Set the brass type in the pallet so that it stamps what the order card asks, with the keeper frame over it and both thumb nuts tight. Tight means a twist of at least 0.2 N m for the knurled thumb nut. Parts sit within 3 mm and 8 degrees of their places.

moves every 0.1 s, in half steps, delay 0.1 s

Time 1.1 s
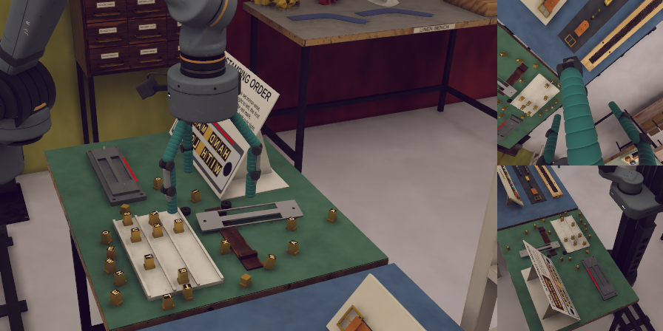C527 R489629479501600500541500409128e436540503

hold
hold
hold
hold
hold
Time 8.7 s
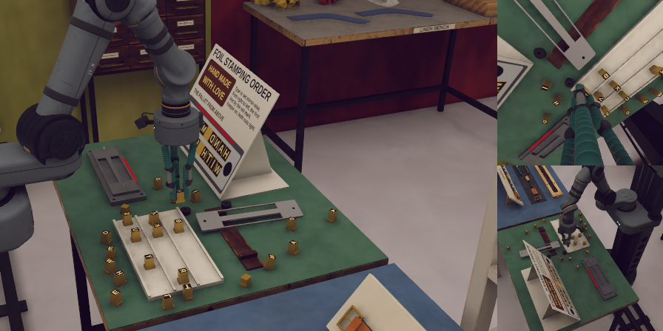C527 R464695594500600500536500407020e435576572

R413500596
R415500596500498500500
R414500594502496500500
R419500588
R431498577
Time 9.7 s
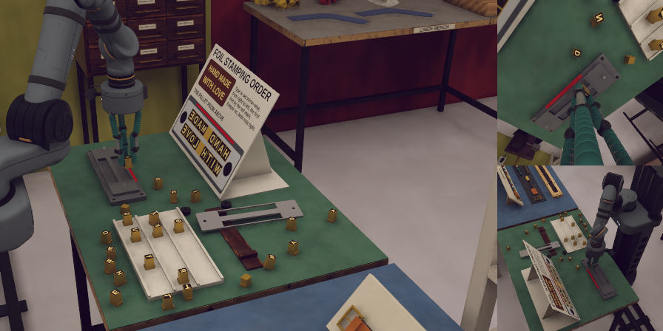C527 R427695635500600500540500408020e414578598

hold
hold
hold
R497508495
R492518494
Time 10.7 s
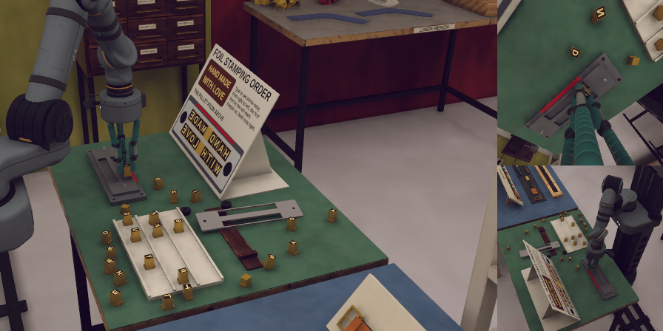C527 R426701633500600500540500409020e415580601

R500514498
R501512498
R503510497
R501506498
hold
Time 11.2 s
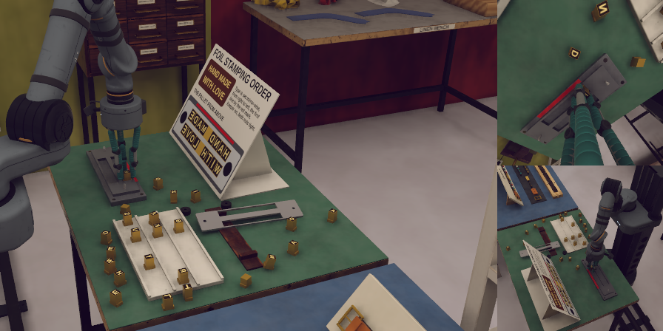C527 R426705633500600500540500409020e416582603

hold
R501506498500498500515
R501506498500498500505
hold
hold
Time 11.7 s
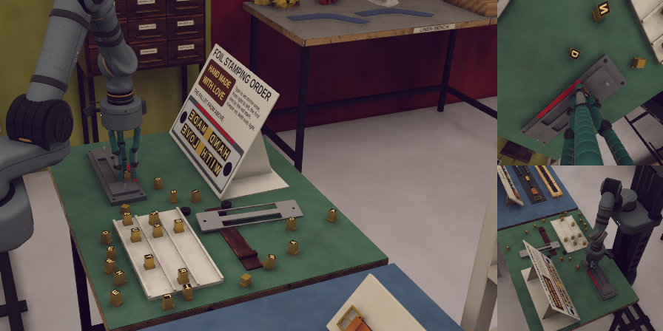C527 R426705633500600500541500409024e416582603

R500496498
R500486498
R502468500
R505452497
R520456483500498498500
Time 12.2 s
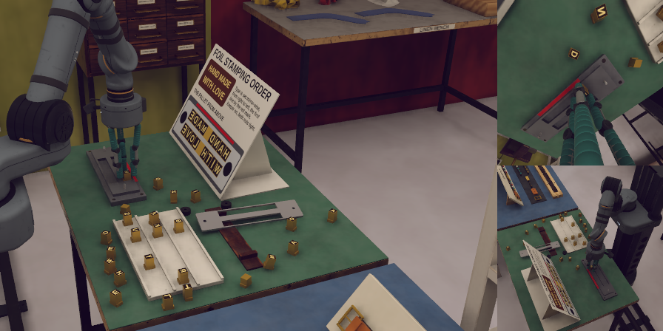C527 R426702633500600500541500409025e415580601

R545476464501494496500
R571492445502490493510
R592498431502488493500
R603500427502486491500
R608500428501486489500
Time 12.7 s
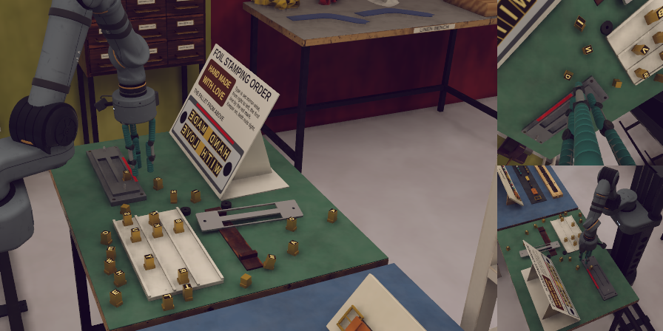C527 R438695624504600502546500411030e421576588

R610500435501486489500
R611500441501486489500
R612500447501486489500
R614500453501486487500
R618500460501486487500
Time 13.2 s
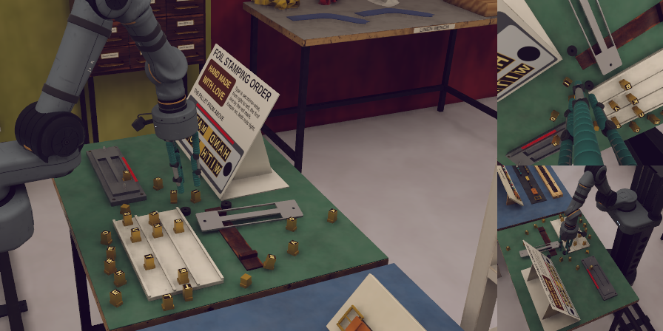C527 R467696606512599505557497418035e435577575

R619500464499486488500
R620500470499486488500
R622500476501486487500
R623500481501486487500
R627500487501486487500
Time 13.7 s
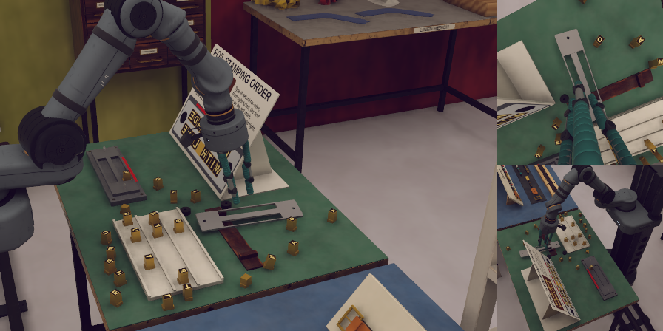C527 R503695596522597508568490428035e451584567

R627500495500486485500
R628500501500486485500
R623504506500486485500
R615510508501488487500
R591516510499492490500
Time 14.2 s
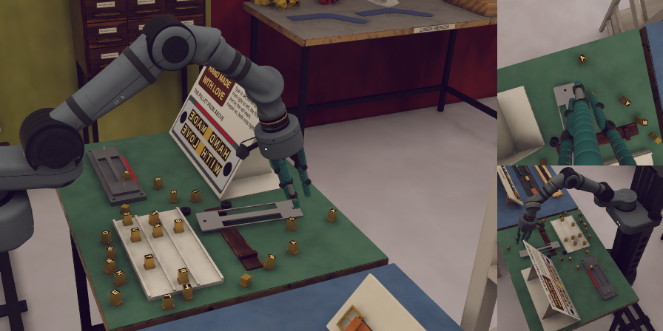C527 R537696595531595511576483437035e467599565

R554520511500496492500
R523516511
hold
R501502504
hold
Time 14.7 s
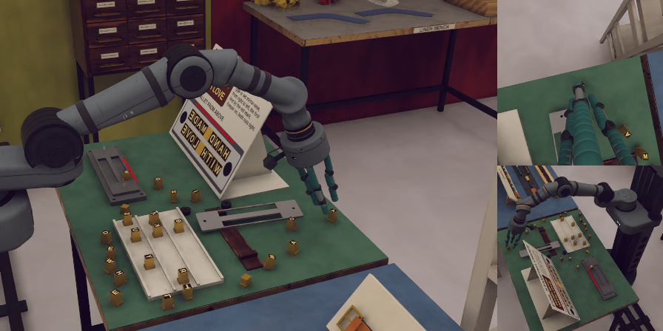C527 R550699596535593512578479441035e474612566

hold
hold
hold
R500498502
hold
hold
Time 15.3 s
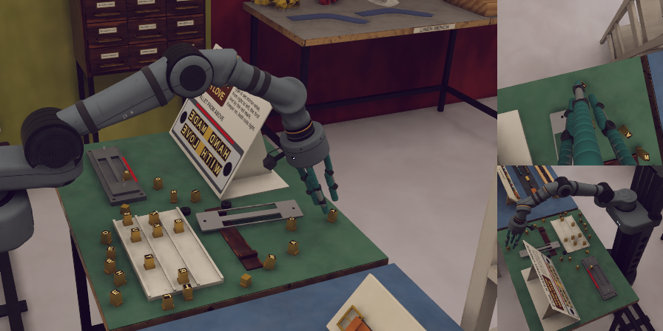C527 R550699597535593512577479440035e474611566

hold
R502506501500498500500
R507514504500496498500
R512528505
R516536506500498498493
R514530505
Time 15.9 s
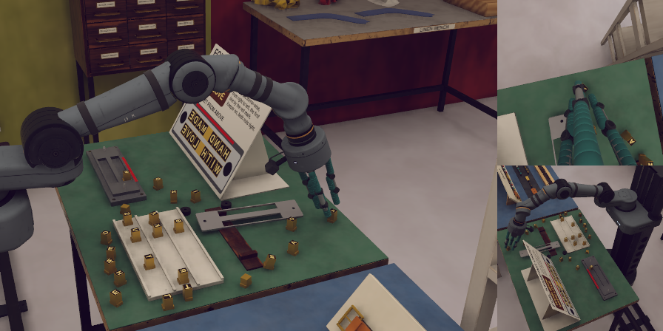C527 R552703598535593513578478442035e475615567

R509518504500498500484
hold
R500502500
hold
hold
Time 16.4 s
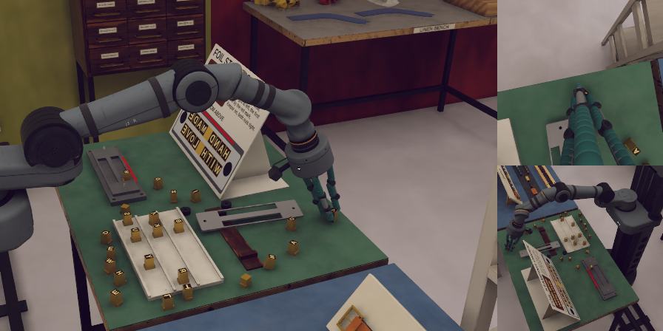C527 R554706598536593513579478443023e476620567

R500504502500500500506
hold
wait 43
R498502500502502500490
R490494501
R475480498499502502500
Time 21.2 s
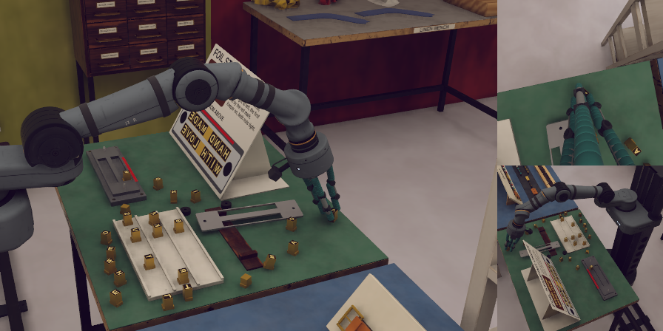C527 R554706598537592513578477442022e476619567

R443452496497506505495
R408432496498510507500
R380442497496514509500
R370468500494514510505
R368488507495516512500
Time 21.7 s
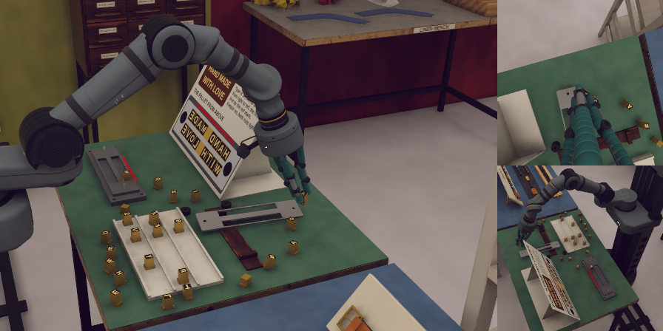C527 R532694597533594509574480436020e465598567

R369498510495516512500
R370500516492516510500
R371500522492516510500
R375500527492516510500
R376500531492516510500
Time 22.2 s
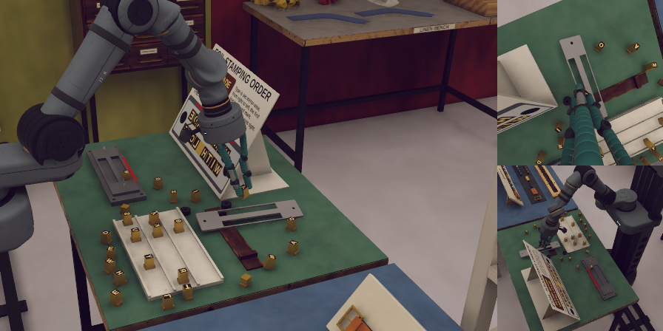C527 R497694601526596500566482427020e447583574

R377500537494516508500
R377500543494516508500
R380500549492516508500e445496545
R384500554492516508500
R385500560494516508500
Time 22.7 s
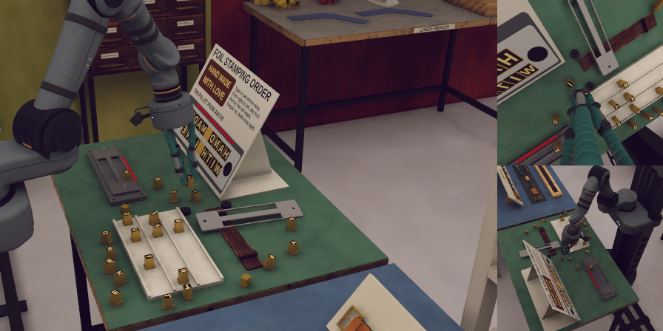C527 R465694611520598491556481419020e430578584

R385500566494516508500
R388500570493516506500
R393500574493516506500
R403500572493514506500
R415502565495512503500
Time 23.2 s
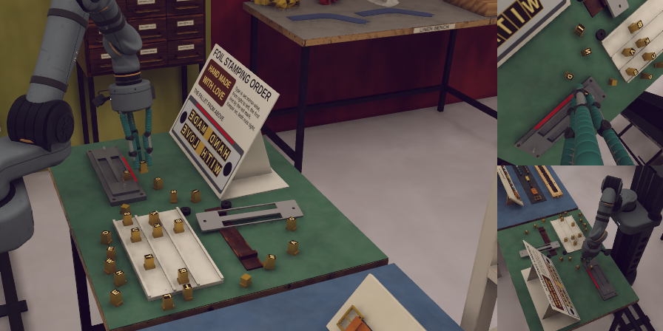C527 R435693629512598482544479413020e415581600

R443506545499508502500
R469508526500504502500
R490506509500502502500
hold
hold
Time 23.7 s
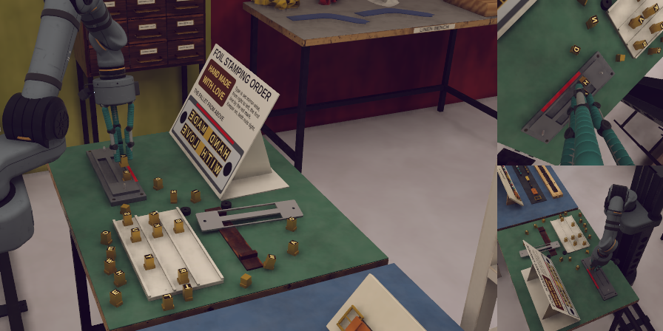C527 R424695638509597479540477411020e408585610

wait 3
R502498500
hold
R502500500
hold
hold
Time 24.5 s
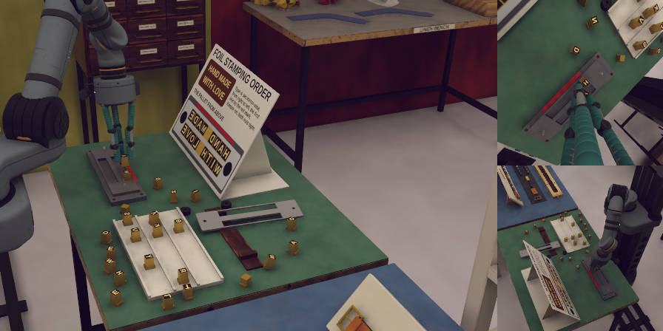C527 R424695638509597479540477411020e408585610

R500506498500502500500
R501512498500504498500
R501518498500504498500
R500522498500502500500
R500524498
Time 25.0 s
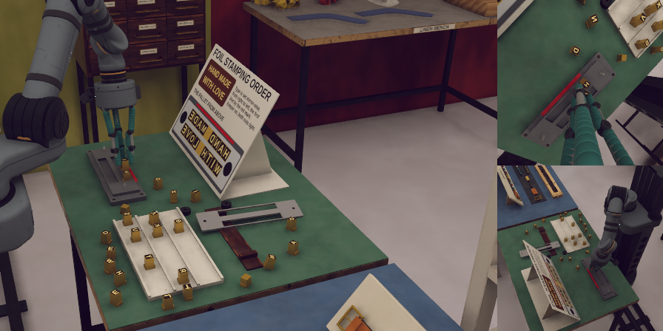C527 R424698637509597479538477410020e409586611

R501522498
R501520498
R501516498
R502512500
R501508498
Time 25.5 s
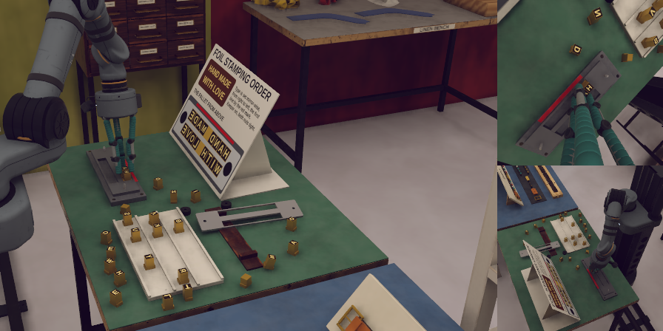C527 R424703637509597479537477410020e410589614

R501504498
hold
hold
R502504500500500500515
R502504500500500500505
hold
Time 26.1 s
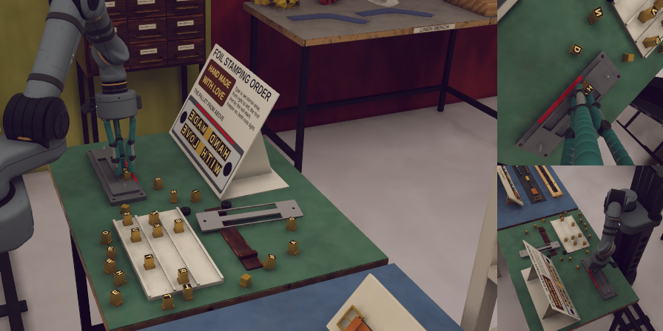C527 R425704637509597479537477410021e410589614

R500500500
R498492500
R498482500
R505470497500494502500
R516458488501484504500
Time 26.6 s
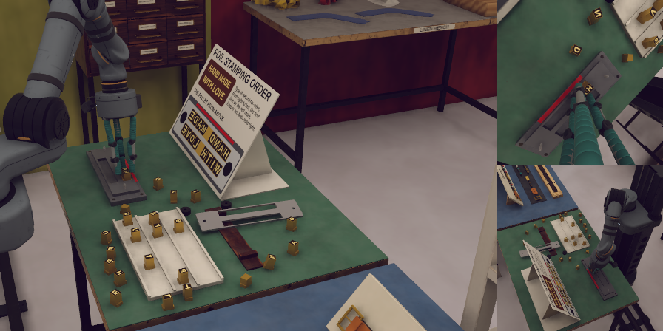C527 R425702637509597479538477410025e410588613

R537464474502462510500
R563482455506436517500
R582496442510416522510
R589500436512406522500
R587504437513404517500
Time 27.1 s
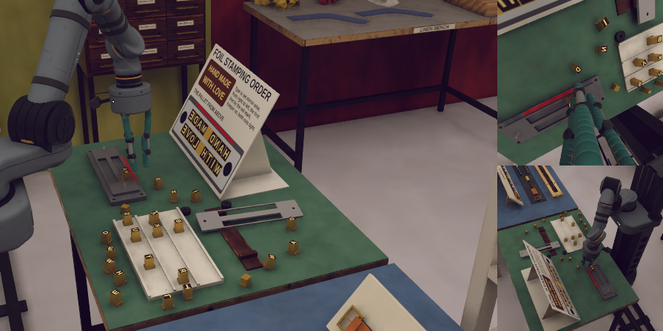C527 R435696630507599486569485429026e419581599

R580510443512410514500
R566518452510428508500
R542522471507456504500
R519518487502478501500
R505510497500492500500
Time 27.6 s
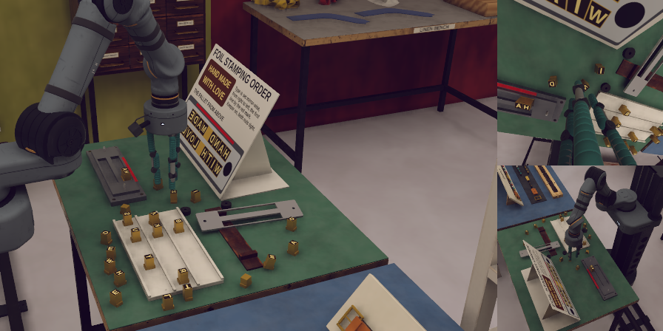C527 R456699614500600500600500499036e434581584

R500502500500498500500
hold
hold
R500506500500498500500
R498514499500494500500
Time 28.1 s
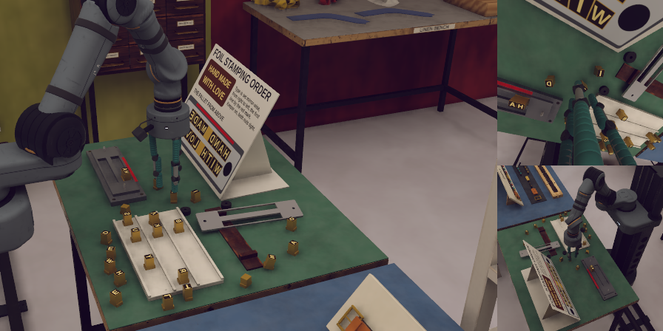C527 R457700614500600500600500503036e435582584

R498526499500492500500
R498534499500494500493
R500530498
R500518498500498500484
R500508500
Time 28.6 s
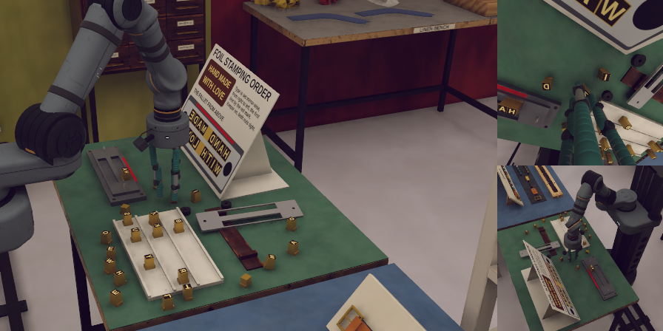C527 R457707614500600500600500508029e438585587

hold
hold
R498500500500502500495
R491490506500508500505
R480474517500520500500
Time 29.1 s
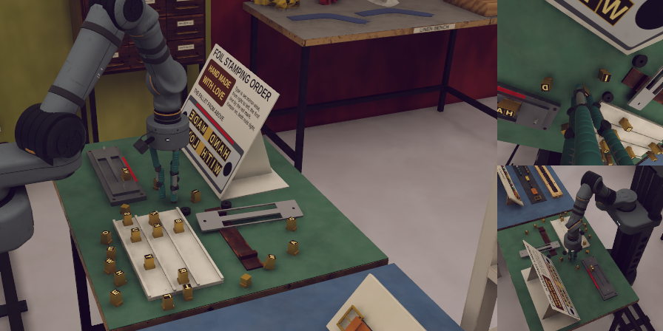C527 R457708614500600500600500508021e438586587

R454450538500548498500
R427436562500576498500
R406450577500596500500
R399474583500604500500
R405492580500600500500
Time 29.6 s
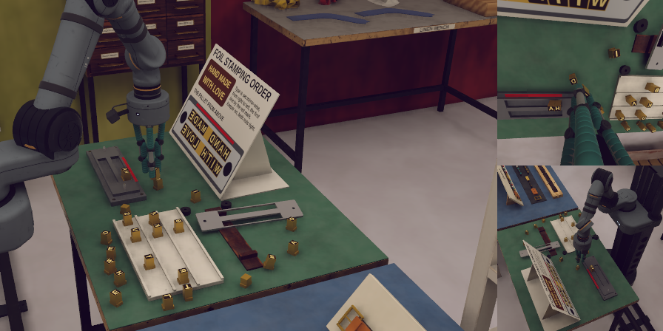C527 R442696626500600500590500456020e424579590

R416498569500590500500
R442504548500562500500
R469506524502534500500
R490506509502514501500
hold
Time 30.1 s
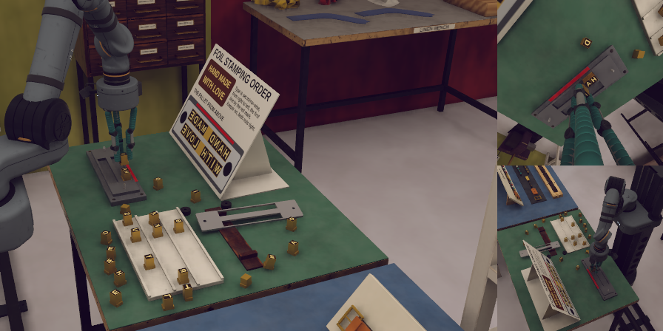C527 R423696641501600499542499409020e411580602

hold
hold
R500502500500498500500
R500506500500496500500
R500514500
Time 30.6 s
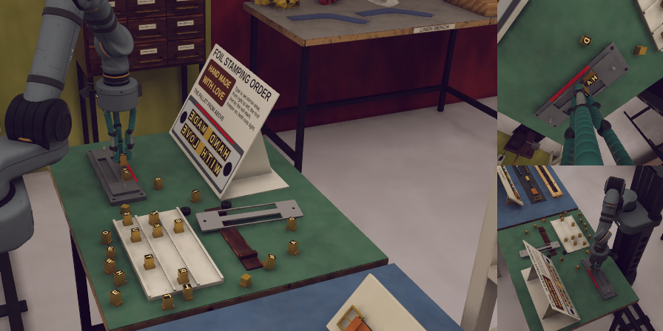C527 R423696641500600500541500409020e412580602

R500520498
R500524498
R500522498
R501518498
R501516498
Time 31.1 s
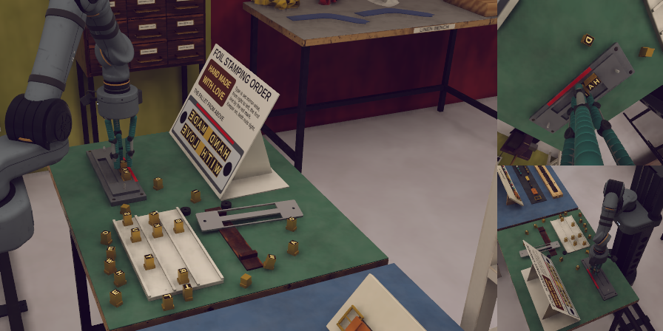C527 R423701641500600500542500409020e413583605

R501512498
R501508498
R500504498
R500502500
hold
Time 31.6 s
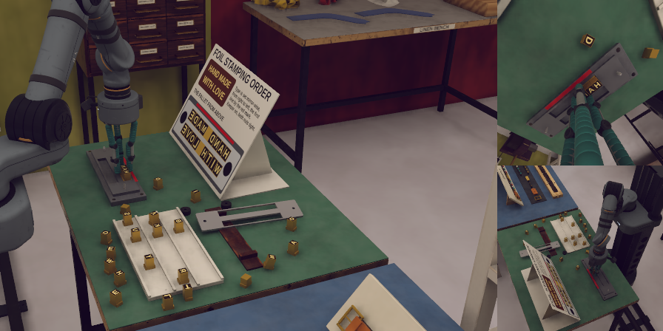C527 R423704640500600500542500409020e413584606

hold
R500502500500500500514
R500502500500500500505
hold
hold
R500494500
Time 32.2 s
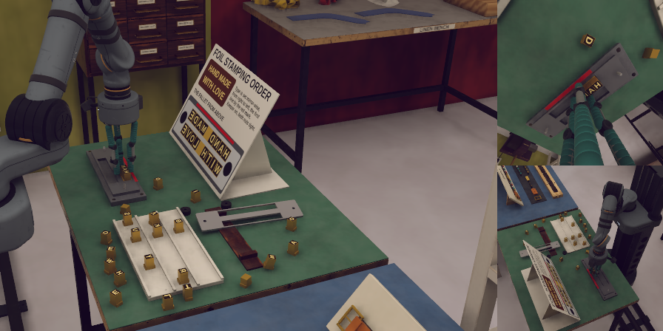C527 R423704640500600500542500409026e413584606

R500484500
R502466500
R508444498500496500500
R526446489500488500500
R554468478500474500500
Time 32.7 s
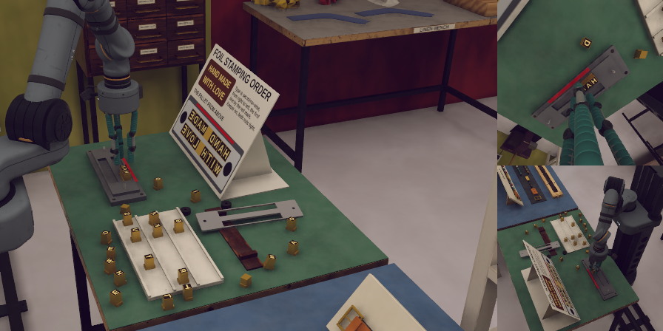C527 R424695640500600501545501410025e412580602

R579498468498462500510
R592526464498456500500
R579538468500462500500
R549532481500476500500
R522520490500488498500
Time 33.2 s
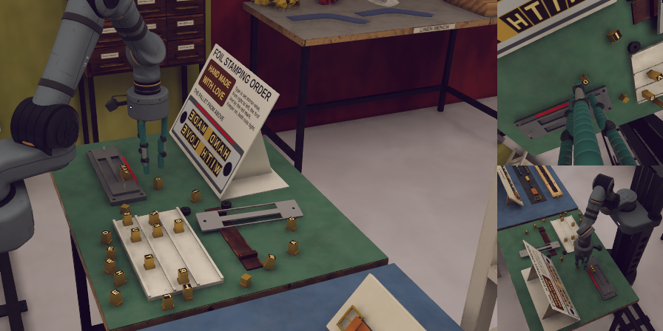C527 R444698632500600500571500430035e425582596

hold
hold
hold
hold
hold
R498500500
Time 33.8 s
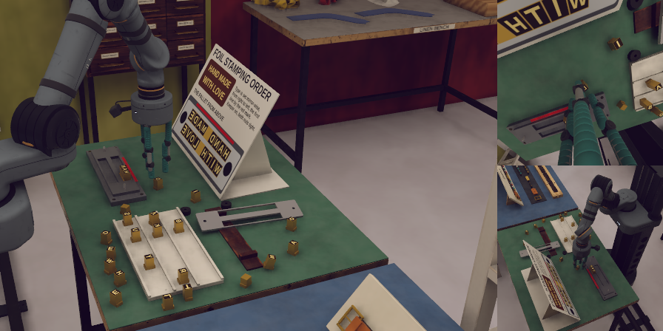C527 R445700631501600500573500432035e427584597

hold
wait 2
R500506500
R500514500
R501528498500502502500
R501536498500502502493
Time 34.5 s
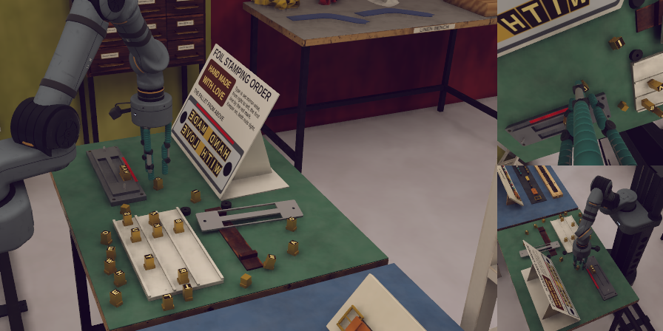C527 R445701631501600500573499432036e427584597

R501530498
R500518500500500500484
hold
R500502500
hold
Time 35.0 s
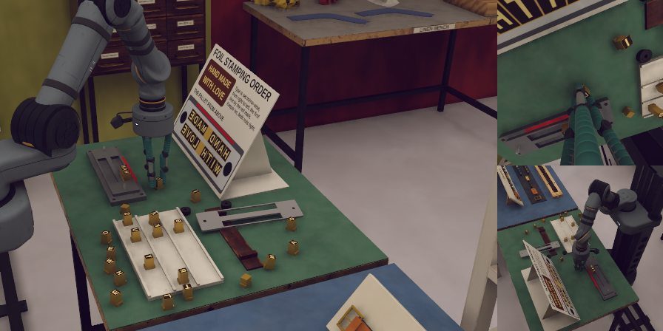C527 R445708631500600500572500431021e429588600

R498498500500500500494
R491490504500504500500
R479474514500510500500
R450452529500522498505
R423436546500536498500
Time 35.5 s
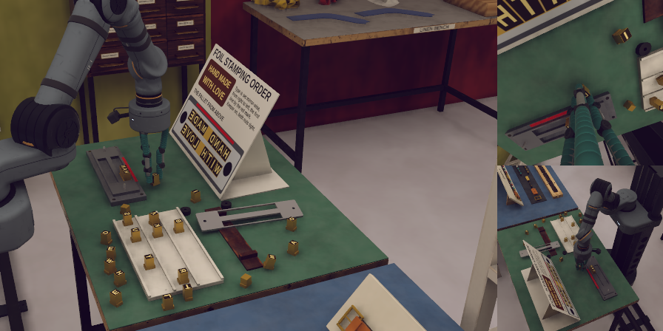C527 R443705632500600500570500429020e427586600

R408450552500542500500
R412474551500540500500
R439494536500528500500
R466504519500516500500
hold
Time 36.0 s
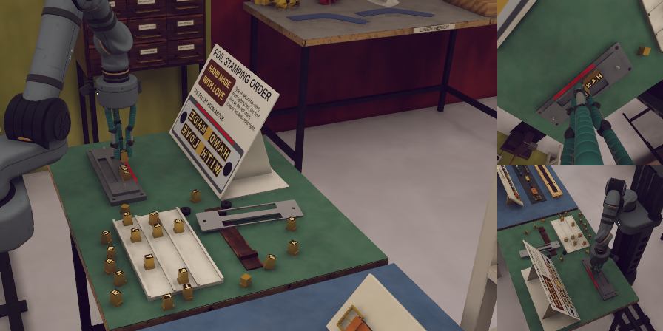C527 R422695644501600500542499409020e411581604

R498502500500502502500
hold
hold
R500504500
R500508500
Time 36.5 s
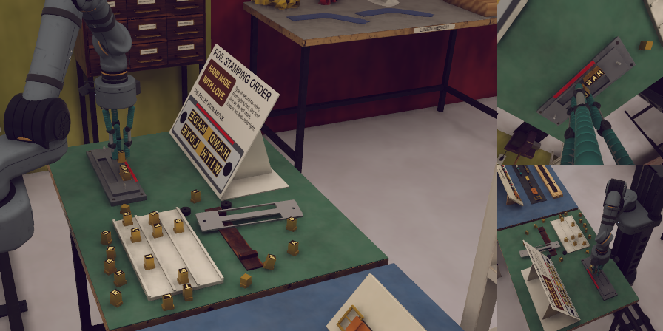C527 R421696645500600500541500409020e410581604

R500516500
R500520500
R500524498
R500522498
R501518498
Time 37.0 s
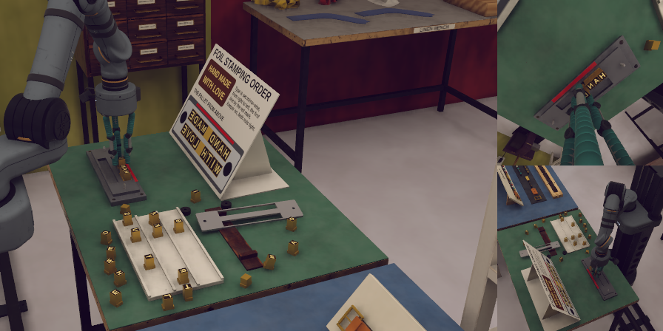C527 R421700645500600500541500409020e411584607

R501514498
R501512498
R500510498
hold
hold
